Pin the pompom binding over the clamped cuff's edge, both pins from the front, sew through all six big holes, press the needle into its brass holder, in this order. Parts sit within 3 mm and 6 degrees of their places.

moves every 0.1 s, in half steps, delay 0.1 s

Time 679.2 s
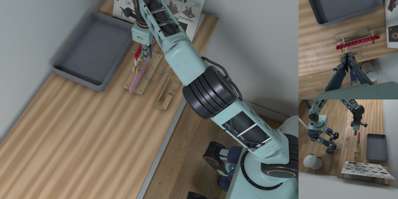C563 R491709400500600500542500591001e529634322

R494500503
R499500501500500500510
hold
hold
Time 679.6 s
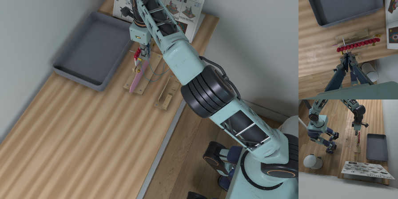C563 R490709401500600500542500591012e529634322

hold
R500498497
R500486497501500504500
R503474497504500510500
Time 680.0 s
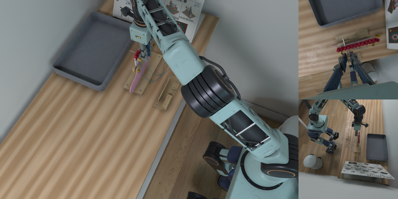C563 R490708400499600500542500591016e530633322

R506474497509500519500
R511482500512500524540
R519496515509500522540
R526508533505500511540
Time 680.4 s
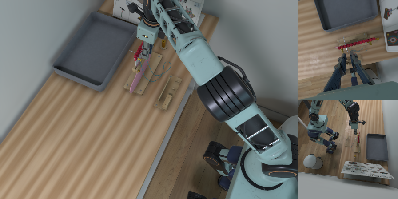C563 R493704401484598507542500591025e539625316

R521514540501500504540
R519514535501500501540
R512508519500500500540
R503504506500500500536
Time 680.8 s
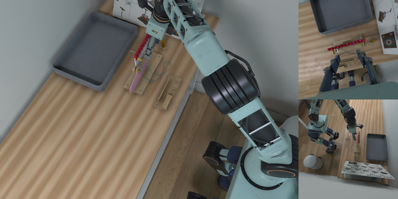C563 R497707408482598508542501591080e539626321

R497514500
R497526500
R496532501e484512501
R497530503
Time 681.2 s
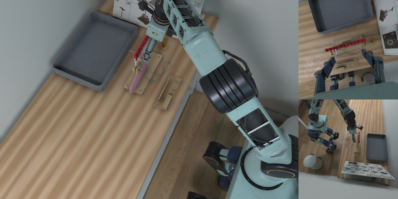C563 R496712408482598508542501591101e537627321

R494516503
R491500505
R489494505
R490494504
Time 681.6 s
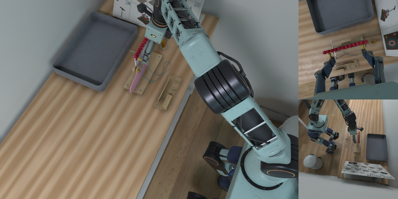C563 R495713409482598508542500591101e535629322

R491496503
hold
hold
hold
R503480497
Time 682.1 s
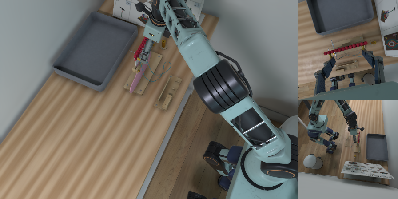C563 R494713409482598508542500591102e535629322

R507458496
R506440497
R494434500
R479454501
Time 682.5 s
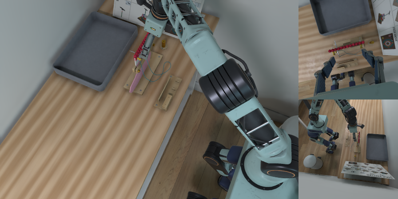C563 R494701409482598508542500591101e538626321

R466478499500500500460
R458494496500500500460
R459500494500500500460
R459502494500500500460
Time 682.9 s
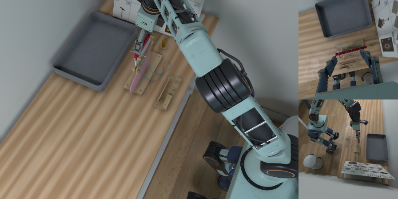C563 R486698408482598508542500591076e535629322

R458506493500500500460
R462510495500500500460
R466516496500500500470
R476528498
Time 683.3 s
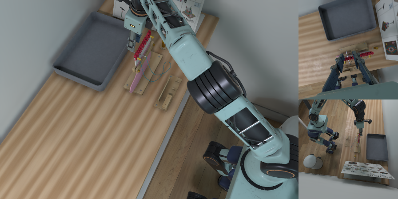C563 R478700407483598508542500591019e531633324

R484538498
R493544498
R499542499
R501526499
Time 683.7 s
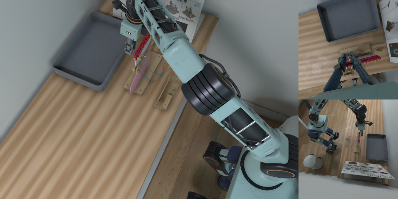C563 R476709407482598508542500591018e529635323

R500508500
hold
hold
R499500499500498500500
hold
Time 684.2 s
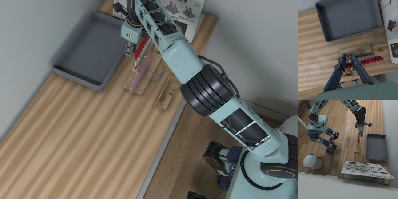C563 R476710407482598508541500591018e529635323

hold
R500500500500500500482
hold
hold
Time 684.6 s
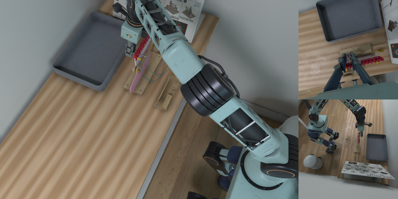C563 R476710406482598508541500591008e529635323

hold
hold
hold
hold
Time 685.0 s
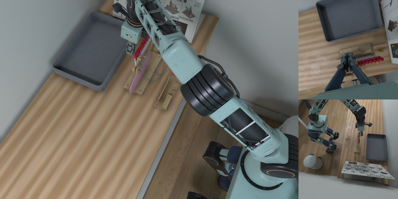C563 R476710406482598508541500591001e529635323

R497498500
R494498503
R484498507
R474500511
R468500513
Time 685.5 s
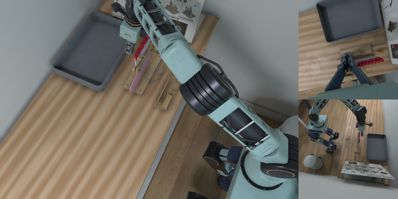C563 R473710407482598508541500591001e527637326

R467500515500500503500
R464498517501500504500
R458496520504500507500
R451494524505500511500
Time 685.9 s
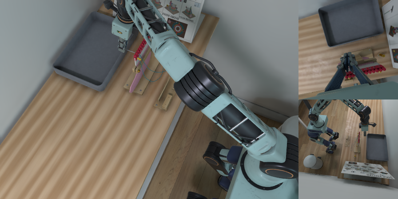C563 R466710411481598508541500591001e525642331

R445492524507500516500e490520515
R444490519507500516500
R442492511508500514500
R442492505508502514500
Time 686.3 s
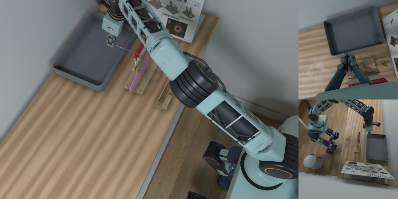C563 R454708415472595512541500591001e523646334

R441494498507500516500
R441494492507500516500
R440492488507500516500
R440494485507500513500
